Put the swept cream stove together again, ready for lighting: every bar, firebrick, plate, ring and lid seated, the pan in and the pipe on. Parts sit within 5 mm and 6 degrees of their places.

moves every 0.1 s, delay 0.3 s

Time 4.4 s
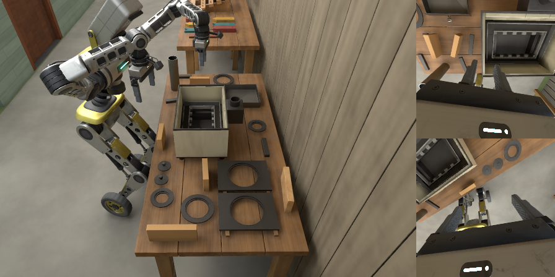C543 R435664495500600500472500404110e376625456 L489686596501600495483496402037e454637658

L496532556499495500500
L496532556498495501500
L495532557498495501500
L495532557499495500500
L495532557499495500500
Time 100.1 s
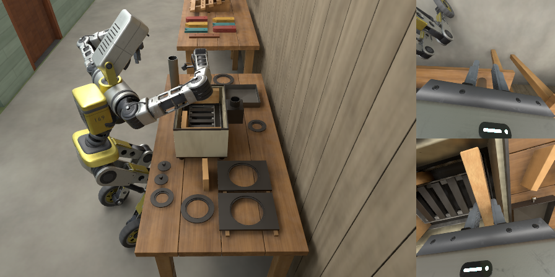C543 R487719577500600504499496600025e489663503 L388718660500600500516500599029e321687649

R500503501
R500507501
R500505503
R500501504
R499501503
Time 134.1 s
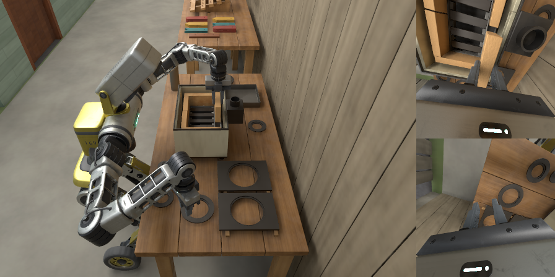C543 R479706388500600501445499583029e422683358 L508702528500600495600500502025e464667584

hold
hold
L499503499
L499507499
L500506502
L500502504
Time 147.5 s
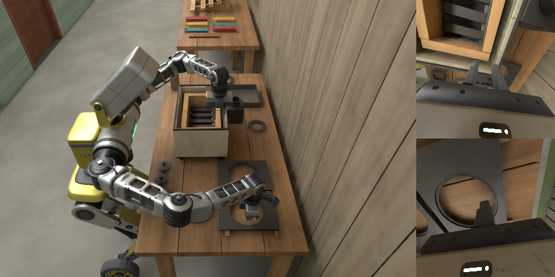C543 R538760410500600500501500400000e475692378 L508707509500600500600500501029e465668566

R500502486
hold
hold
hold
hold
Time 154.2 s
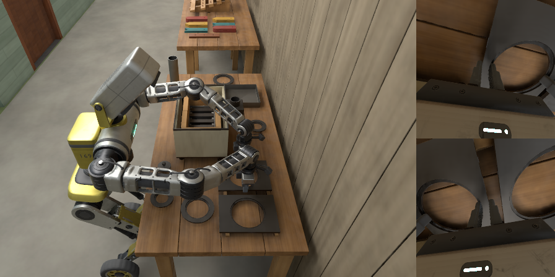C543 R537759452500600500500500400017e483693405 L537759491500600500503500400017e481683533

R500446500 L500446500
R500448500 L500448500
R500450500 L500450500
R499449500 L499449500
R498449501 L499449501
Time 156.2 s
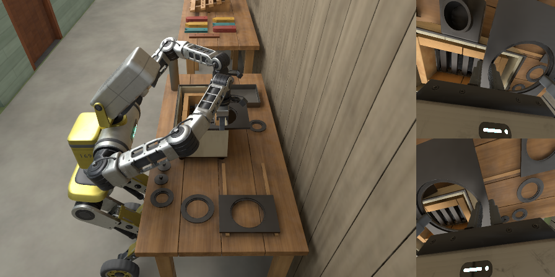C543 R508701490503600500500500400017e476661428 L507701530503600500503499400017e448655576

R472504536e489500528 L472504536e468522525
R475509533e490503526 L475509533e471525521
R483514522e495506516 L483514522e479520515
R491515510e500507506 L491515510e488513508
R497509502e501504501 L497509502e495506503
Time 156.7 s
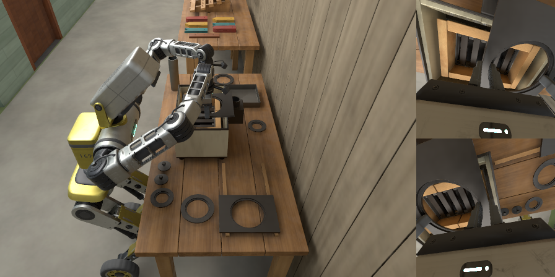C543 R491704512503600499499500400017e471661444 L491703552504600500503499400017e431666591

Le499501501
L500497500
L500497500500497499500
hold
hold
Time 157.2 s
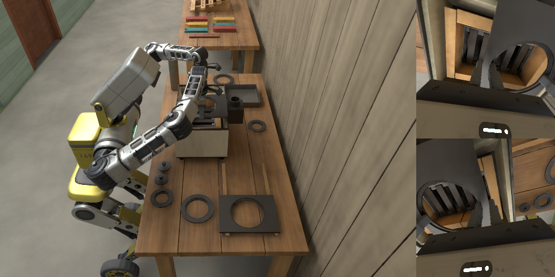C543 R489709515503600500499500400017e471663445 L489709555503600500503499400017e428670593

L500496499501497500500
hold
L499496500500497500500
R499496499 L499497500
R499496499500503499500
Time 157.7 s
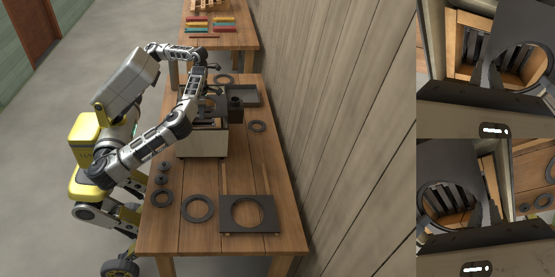C543 R489709515503600500499500400017e471663445 L489709555504600500504500400017e428670593

hold
R500496499
hold
L499496500
R499495499501502500500 L498495501501497500500
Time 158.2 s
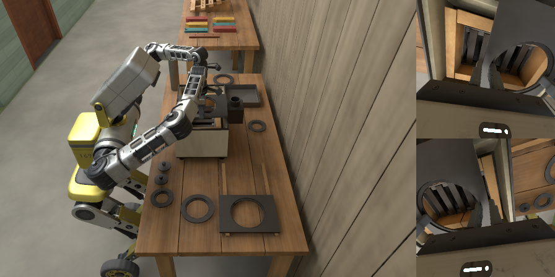C543 R489709515504600499499500400017e471663445 L489709555504600500504500400017e428670593

R499499499 L498498501
R499505499 L498505500
R498507499 L498508500
R496503499 L495503500
R495499499500503501500 L495499500500497501500
R497500499500503502500 L497500500500497503500
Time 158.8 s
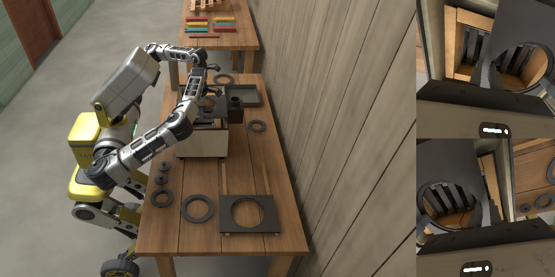C543 R489712515503600500499500400017e472664444 L488712555504600500505500400017e427671594

R500502499500502503500 L500502501500498504500
R501503500500502502500 L501503501
R501501499 L501501501
hold
L499497500
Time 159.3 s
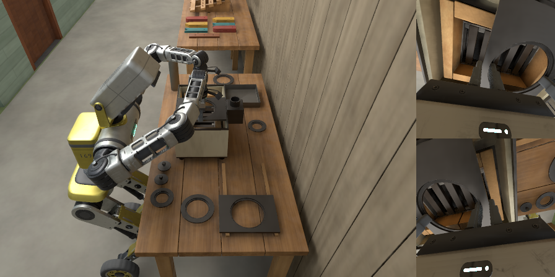C543 R488714515500600500499500400017e472666444 L488714555500600500505500400017e428672594

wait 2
R500500499500500500510 L499500500500500501510
R500500499500500500507 L499500500500500501506
R499500500
hold
R499495500 L500496499
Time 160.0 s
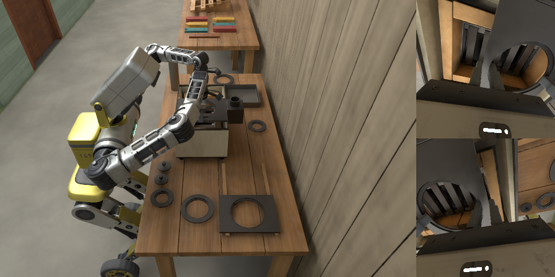C543 R488714514500600501500501400025e473666444 L487714555500600500504500400027e428672594

R499484500 L500488496
R500477500 L500487487
R500478500 L500493473500502500500e511484491
R500484500 L500505473500503500500
L500516488
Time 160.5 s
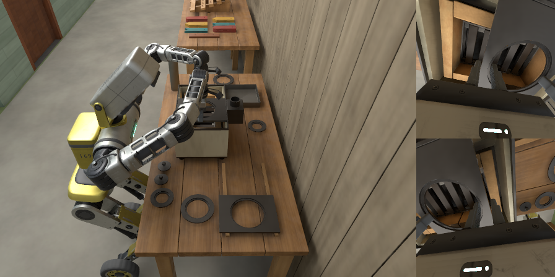C543 R488709515500600500499500400024e471664445 L487711553499600500505500400023e430669592

L500519508
L500510526
L499504539501500500500
L500503545
L500501544
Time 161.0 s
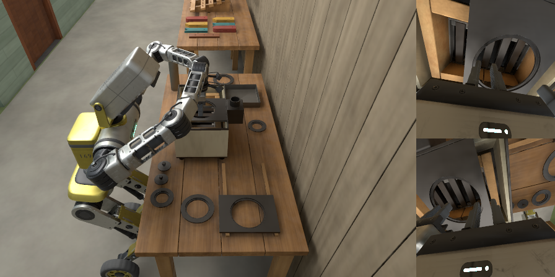C543 R488704514500600501499501400024e470662446 L488715547500600499502499400020e430670592

R500499500 L500500542
L499500538
L499499532
L500499525
L500499520
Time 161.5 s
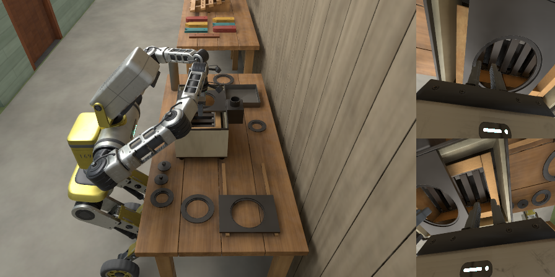C543 R488704514500600500499500400024e470662446 L487716570500600499502499400022e422678596

L500499514
L500499508
hold
hold
hold
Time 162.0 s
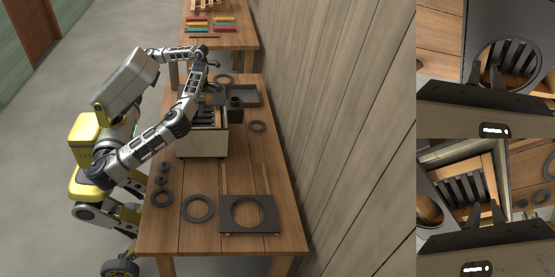C543 R488704514500600500499500400024e470662446 L487716577500600499502499400022e420680597

hold
R501501502
hold
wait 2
R503495493 L500497500
R507491483 L500492497
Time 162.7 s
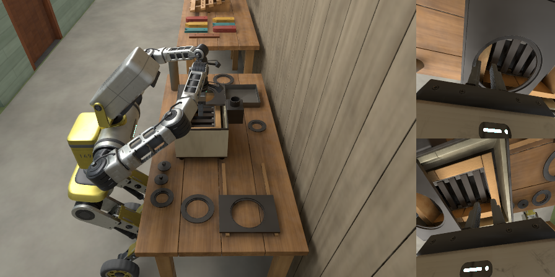C543 R488704515500600500499500400024e470662446 L487716577500600500502500400022e420680597

R514498467 L500482497e502490498
R520508454 L501474496e505485496
R523517447 L506466487e513477492
R523521444 L512463475
R524524444500501500500 L520475460
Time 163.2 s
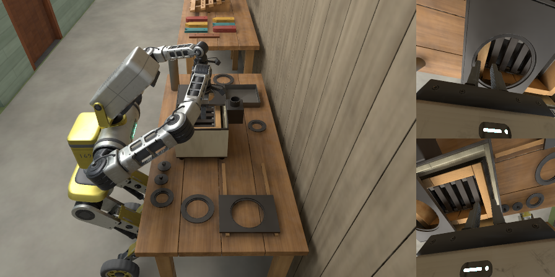C543 R494704502500600501499501400024e475662433 L487709576500600500502500400023e422676596

R524526444 L526493447
R524528445e502513455 L528505442
R523528445 L528508441500499500500
R522528446 L528509441e537481467
R523528446499500500500 L528509441e537484463
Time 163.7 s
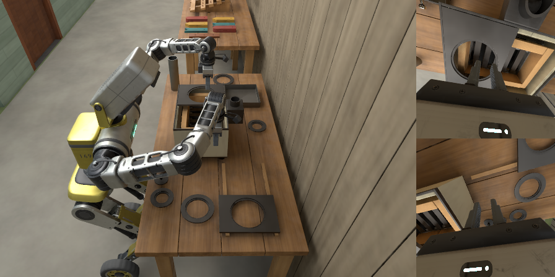C543 R509719468500600501498501400024e480669404 L500700550499600501502501400023e437662586

R523528446 L529509441e537489460
R523528446 L529510441e536493456
R523529446 L529510441e534497453
R523529446500501500500 L528511442e532502450
R523529446 L527519445500499499500e529509450
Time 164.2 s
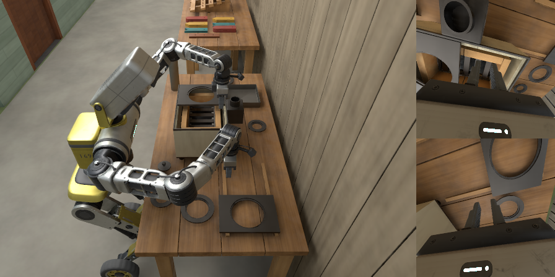C543 R520733441500600500498500400024e477678384 L514704521499600501503501400023e458654565

R523528446 L526529449e526516453
R521526450 L522541457e522522460
R519524455 L518551465e518527468
R515518466 L516557472e516531472
R510512477 L514558474
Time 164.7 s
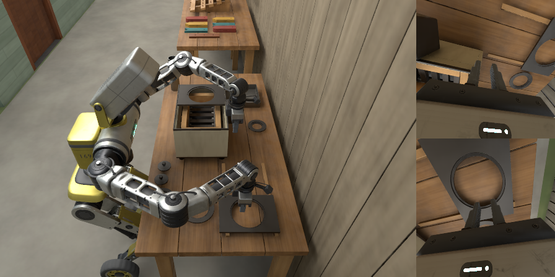C543 R533749412499600500497500400024e472687374 L528718492499600501504501400023e474660539

R505505489 L513555476
L512550479
L509538485
R500500501 L506525490
L503512495
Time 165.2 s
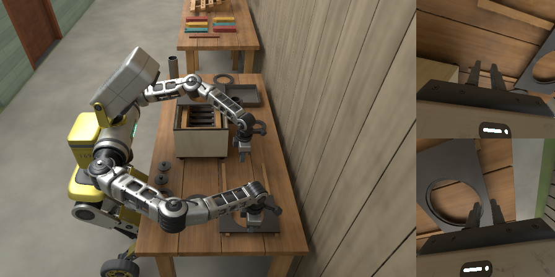C543 R538754401500600500497500400024e472690373 L535747477499600501504501400023e481679522

hold
hold
hold
hold
R500506500500499500500
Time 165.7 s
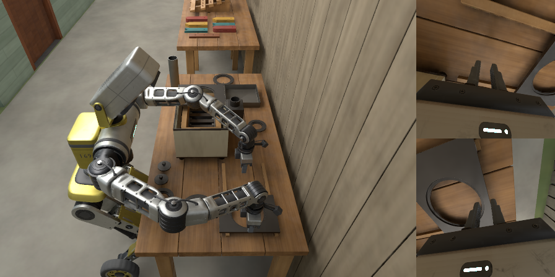C543 R538755401500600500497500400024e472690373 L537754474500600501504501400023e482684518

R501513499500497500500
R501515499
R500513499
hold
R500502500
hold
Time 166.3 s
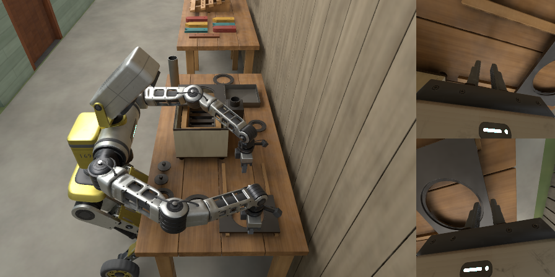C543 R538760401500600500500500400024e472692374 L537754474500600501504501400023e482684518

R500500500500500500476
hold
hold
hold
hold
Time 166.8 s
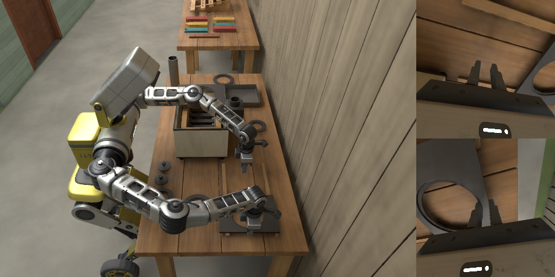C543 R538761401500600500501500400016e472693374 L537754474500600501504501400023e482684518

hold
R500500509
R500500519
R500500533500500500500
R500500544
R500501548
R500500548502498500500
R499501547
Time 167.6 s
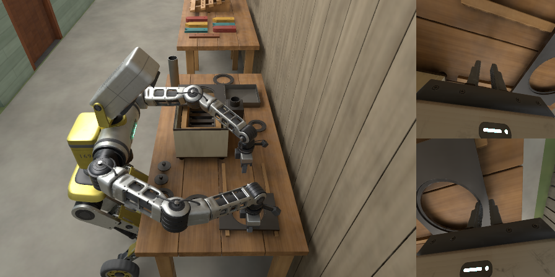C543 R538761408500600498499498400017e475693378 L537754474500600501504501400023e482684518

R499500543
R499500534
R499500526
R499500516
hold
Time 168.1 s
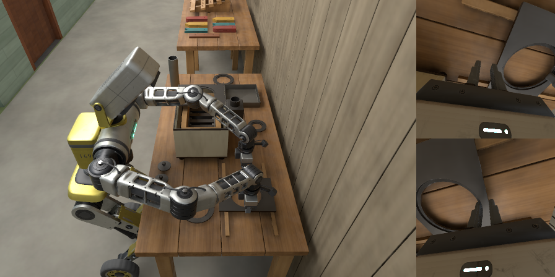C543 R538761428500600499500499400016e480693389 L537754474500600501504501400023e482684518

R499500507501499500500
hold
L501501500
L501507496
L501514493499500500500
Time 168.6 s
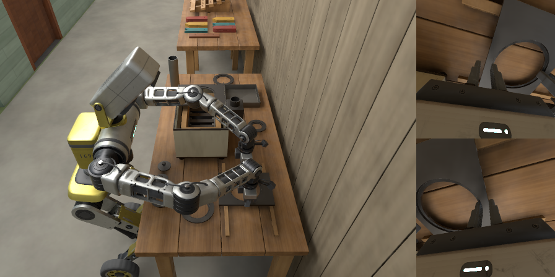C543 R538761433500600499501499400017e480693391 L537754475500600501504501400023e482684518

L501516495
L501513498
L500508499
hold
hold
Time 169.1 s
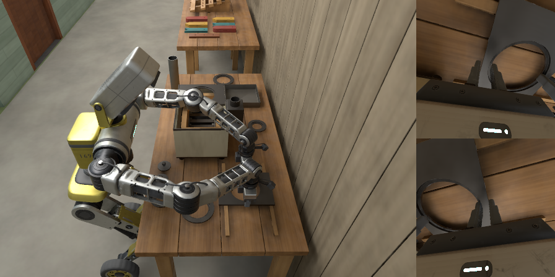C543 R538761433500600499501499400016e480693391 L537760472500600500504500400023e482688515

L500500500500500499477
hold
hold
hold
hold
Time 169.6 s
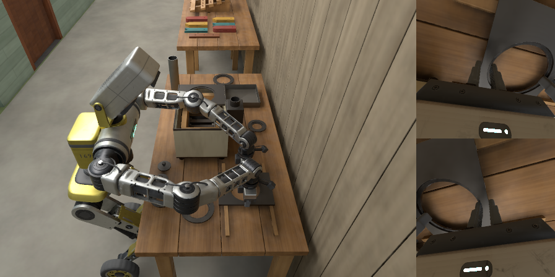C543 R538761433500600499501499400016e480693391 L537761473501600500503500400017e482688515

hold
hold
R500500503501501500500
R500500503501502500500
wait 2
R500497503 L500498499
R499494504 L500494500
R498486505 L499486501
R496476506 L497476502
R493463508 L493463504
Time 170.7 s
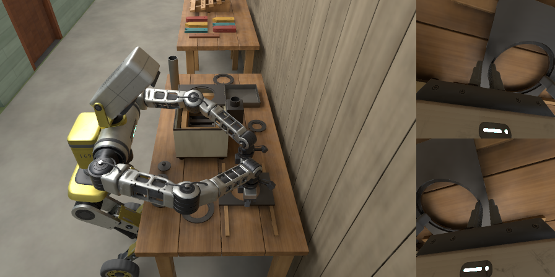C543 R537761433500600499500499400016e480693391 L537761473500600501502501400017e482688516

R490454511 L490454507
R487449513 L488450509e494463521
R486449514e496471498 L486450510
R485450515e495471499 L485450511
R484450515e496475501 L484450511
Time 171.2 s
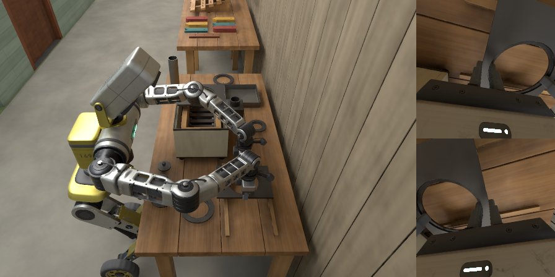C543 R534746436500600499500499400016e480685389 L534746476500600501502501400017e481675524

R483449517501502498500 L483452513
R482450519 L482453515
R480453522 L480456518
R478458525501501499500 L477460521499497499500
R475465529 L475467525
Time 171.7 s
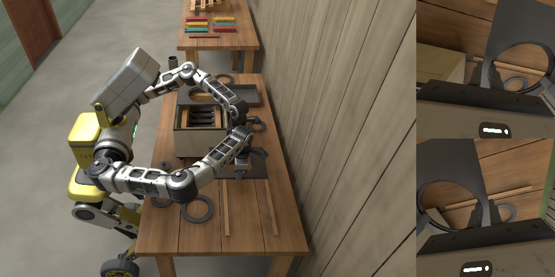C543 R525722443500600499500499400016e478672390 L525723483501600500502500400017e475660536

R472473534 L473474530e477483534
R471482537 L471482533e475487537
R471487540501501498500 L471487536
R472489541 L473490538500498499500
R474490543 L474490539
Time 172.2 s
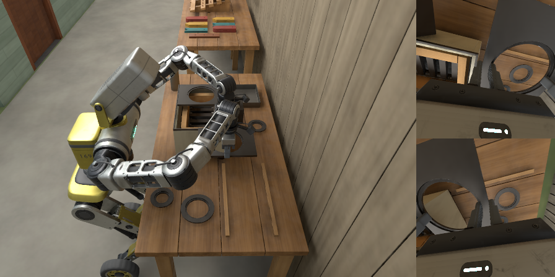C543 R511706459501600499500499400016e477664397 L511707499502600500503500400017e463651554

R476489543502501499500 L476490539
R477489544 L478490540500498499500e469505533
R479490545 L480490541e468507531
R481491546 L481491542e469512530
R483495545502501499500 L483496541499497499500e471517527
